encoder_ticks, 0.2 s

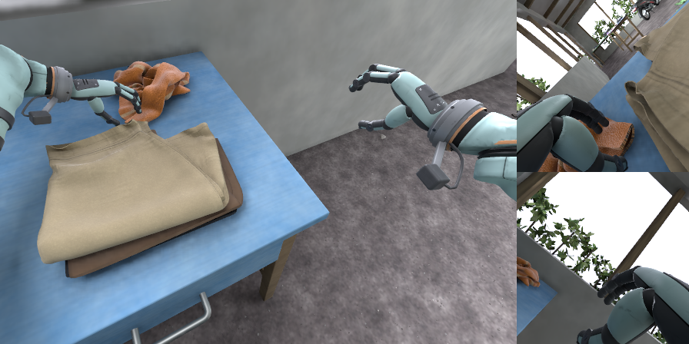R joints 25 67 8 137 55 -53 59, 537 -234 977, 62 35 -70, 69 19 70, 47, tips 13 9 105, 18 69 105, 3 69 105. L joints 77 39 -16 46 114 -88 -34, 728 207 836, 13 -26 -96, -42 86 -29, 43, tips 13 -12 105, 18 -67 105, 3 -67 105. Torso joints 121. Base. Head -9 34. Camera 236 -14 1215, 61 -12 -78, -14 -99 4
2337,2812,2142,3606,2676,1447,2717,47,13,9,105,18,69,105,3,69,105,2918,2489,1866,2574,3343,1047,1657,43,13,-12,105,18,-67,105,3,-67,105,121,0,0,2048,1951,2439

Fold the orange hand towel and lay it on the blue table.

2336,2812,2142,3606,2676,1447,2717,47,12,9,104,18,69,105,3,69,105,2889,2480,1895,2575,3369,1058,1612,43,13,-11,105,18,-67,105,3,-66,105,121,0,0,2048,1951,2439
